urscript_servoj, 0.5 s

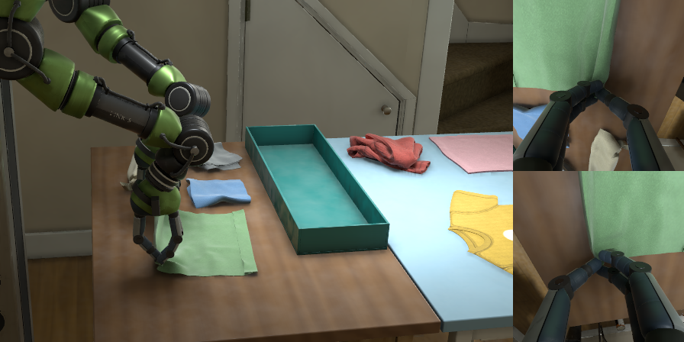R joints -1 -21 86 3 -101 5, 216 -213 46, 5 0 -100, 100 -7 5, 0, tips 0 -4 146, 12 8 148, -12 2 146. L joints -45 -6 73 24 -96 38, 233 10 44, 5 -1 -100, -100 7 -5, 0, tips 0 4 146, 12 -2 146, -12 -7 147. Torso joints 835. Base. Camera 127 -1543 788, 18 90 -39, 98 -18 4
servoj([-0.0240, -0.3674, 1.4952, 0.0544, -1.7710, 0.0848]) # right
rq_move(255) # right
set_thumb([0.000, -0.004, 0.146]) # right
set_index([0.012, 0.008, 0.148]) # right
set_middle([-0.012, 0.002, 0.146]) # right
servoj([-0.7922, -0.1015, 1.2700, 0.4141, -1.6711, 0.6573]) # left
rq_move(255) # left
set_thumb([0.000, 0.004, 0.146]) # left
set_index([0.012, -0.002, 0.146]) # left
set_middle([-0.012, -0.007, 0.147]) # left
set_torso([0.835])
set_base([0.000, 0.000, 0.0000])

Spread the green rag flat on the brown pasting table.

servoj([-0.0298, -0.4661, 1.7700, 0.0459, -1.7877, 0.0848]) # right
set_thumb([0.000, 0.010, 0.138]) # right
set_index([0.012, -0.005, 0.142]) # right
set_middle([-0.012, -0.005, 0.142]) # right
servoj([-0.8150, -0.1952, 1.5630, 0.3340, -1.7340, 0.7459]) # left
set_thumb([0.000, -0.010, 0.139]) # left
set_index([0.012, 0.006, 0.142]) # left
set_middle([-0.012, 0.004, 0.142]) # left
